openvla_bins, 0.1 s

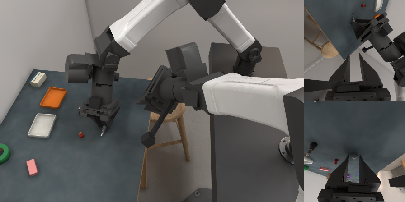R -139 70 800, -13 93 34, 97 19 -15, 28. L -23 10 697, -49 -2 87, -74 -53 -42, 26. Camera 673, 1 -65 -76

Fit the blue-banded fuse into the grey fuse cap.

130 121 122 128 128 127 94 128 128 128 128 128 128 88
